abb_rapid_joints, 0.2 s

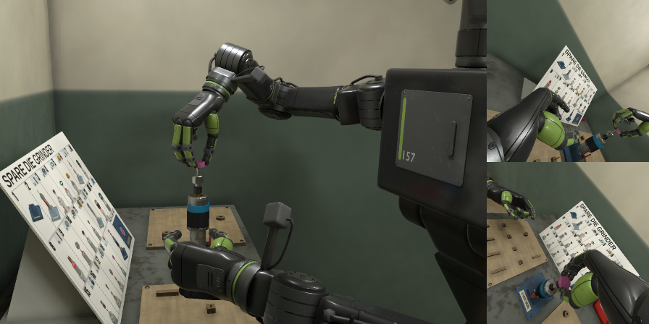R joints 77 72 -57 122 80 -77 29, 435 -266 228, -1 -1 -100, 93 36 -1, 19, tips 15 29 124, 25 62 125, 6 62 125, -10 40 59, -21 40 54. L joints 37 34 -52 96 123 -19 17, 498 -26 163, -18 -98 0, -98 18 0, 25, tips 15 -19 124, 15 -74 125, 7 -43 74, -10 -40 66, -21 -39 59. Torso joints 443. Base. Camera 651 616 415, -33 -92 -20, -94 33 2
T_ROB_R: MoveAbsJ [77.0,71.9,-57.3,122.4,80.0,-77.5,28.7], vmax, fine, tool0;
T_ROB_R: g_MoveTo 18.8;
T_ROB_R: Set_thumb [15.1,28.6,123.9];
T_ROB_R: Set_index [24.6,62.4,125.4];
T_ROB_R: Set_middle [5.7,62.5,124.7];
T_ROB_R: Set_ring [-9.6,40.2,59.0];
T_ROB_R: Set_little [-21.1,39.7,53.7];
T_ROB_L: MoveAbsJ [37.4,34.2,-52.1,96.4,123.5,-18.7,16.7], vmax, fine, tool0;
T_ROB_L: g_MoveTo 24.6;
T_ROB_L: Set_thumb [15.0,-19.2,124.3];
T_ROB_L: Set_index [14.8,-74.4,125.4];
T_ROB_L: Set_middle [6.6,-43.2,73.9];
T_ROB_L: Set_ring [-9.9,-39.9,65.9];
T_ROB_L: Set_little [-21.2,-39.4,59.1];
Set_torso [443.4];
Set_base [0.0,0.0,0.0];

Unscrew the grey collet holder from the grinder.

T_ROB_R: MoveAbsJ [74.0,71.9,-55.3,113.6,96.9,-73.4,-4.8], vmax, fine, tool0;
T_ROB_R: g_MoveTo 4.0;
T_ROB_R: Set_thumb [16.9,47.7,117.6];
T_ROB_R: Set_index [22.6,52.1,122.4];
T_ROB_R: Set_middle [5.5,54.1,121.8];
T_ROB_R: Set_ring [-9.7,41.1,57.3];
T_ROB_R: Set_little [-20.7,40.0,52.7];
T_ROB_L: MoveAbsJ [37.4,34.1,-52.1,96.3,123.5,-18.8,16.7], vmax, fine, tool0;
T_ROB_L: g_MoveTo 24.4;
T_ROB_L: Set_thumb [14.9,-18.5,124.3];
T_ROB_L: Set_index [14.9,-75.0,125.6];
T_ROB_L: Set_middle [6.6,-43.2,74.0];
T_ROB_L: Set_ring [-9.9,-39.8,65.9];
T_ROB_L: Set_little [-20.9,-39.5,59.1];
